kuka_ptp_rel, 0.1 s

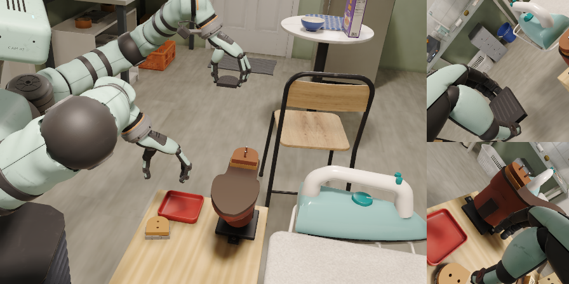R joints 143 42 -93 118 -125 95 -99, 465 29 143, 1 0 -100, 100 -4 1, 60, tips 13 3 104, 18 76 105, 3 76 105. L joints 103 71 -38 92 120 -117 69, 604 239 277, 0 0 -100, -97 24 0, 43, tips 12 -11 104, 17 -66 106, 3 -66 105. Torso joints 106. Base. Camera 510 -736 673, 6 86 -50, 100 -4 5

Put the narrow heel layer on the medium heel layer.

R: PTP_REL {A1 -1.90, A2 -0.11, A3 -1.35, A4 2.38, A5 -2.82, A6 -1.31, A7 2.51}
R: GRIP(60.6)
L: GRIP(27.9)
